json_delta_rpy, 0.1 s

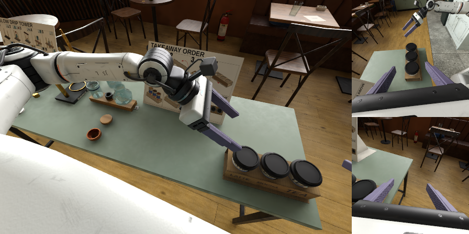R 509 -445 137, 77 26 -58, 32 -95 -1, 110. L 405 -30 242, 15 -76 -63, -98 -19 0, 100. Base. Head 23 52. Camera 140 29 576, 57 24 -78, 39 -92 0

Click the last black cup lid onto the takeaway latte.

{"done": true}
